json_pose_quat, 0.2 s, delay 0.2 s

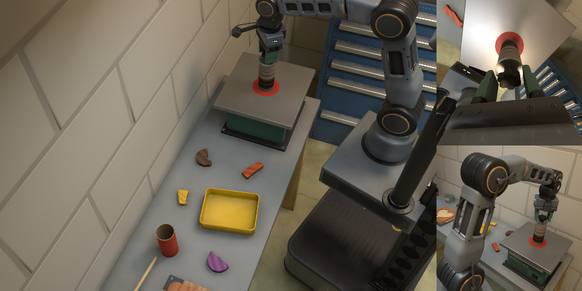R 484 71 306, 0 0 -100, 82 -57 0, 48. Camera -132 1011 1287, 41 -45 -79, -77 -64 -4
{"arm": {"position": [0.484, 0.071, 0.306], "rotation": [0.000, -0.887, -0.463, 0.001], "gripper": 0.048}}

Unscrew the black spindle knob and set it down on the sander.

{"arm": {"position": [0.485, 0.071, 0.306], "rotation": [-0.001, -0.889, -0.457, 0.001], "gripper": 0.008}}
